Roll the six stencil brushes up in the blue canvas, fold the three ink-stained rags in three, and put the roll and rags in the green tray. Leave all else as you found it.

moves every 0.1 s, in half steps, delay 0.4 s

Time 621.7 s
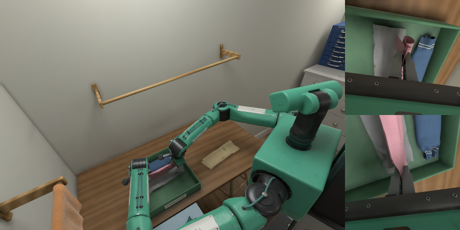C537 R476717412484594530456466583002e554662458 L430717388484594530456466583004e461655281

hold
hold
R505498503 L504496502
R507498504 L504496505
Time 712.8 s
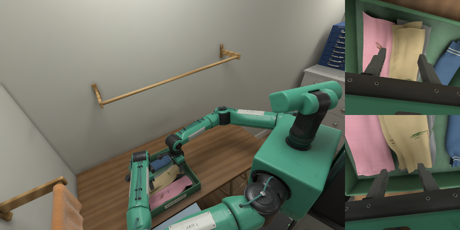C537 R481720406500600500447500585057e557671461 L440716381499600500450500587061e458656290

R565466531e536488547 L572472528500502500503
R573472538501502498500e548470558 L579476530
R578476540501500498505e555458562 L581478531
R580478541 L581480531
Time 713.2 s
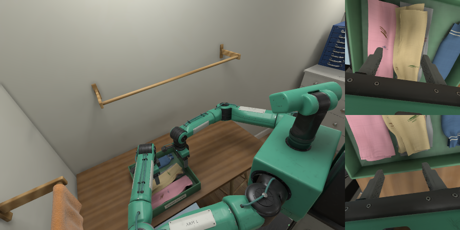C537 R488711410499600500452500588072e561669467 L449708385500600500452500588073e457654293

R580478541 L581480531500500500504
R582480542 L581484531
R583482543e571492550 L582488533e495486559
R585488544e577468551 L584492534
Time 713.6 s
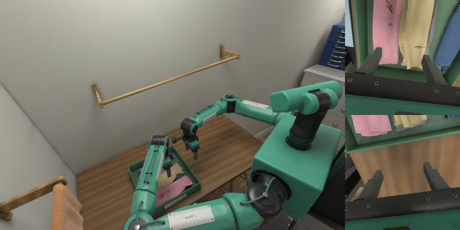C537 R506704419500600500453500588077e575662483 L468703392499600500453500588076e455650302

R586492542500500500503e582470547 L582494533
R586494542e583490541 L581494535
R585496544e588502539 L581496535501500498500
R585496544e589502533 L578496533
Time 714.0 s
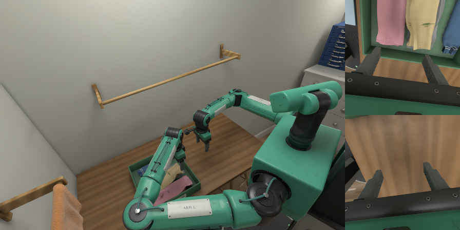C537 R521701427500600500453500588077e586661492 L483700399499600499453500588080e454648311

R585496544 L571496529
R580496541 L554496523
R574498536 L535498515
R554498527 L516498504
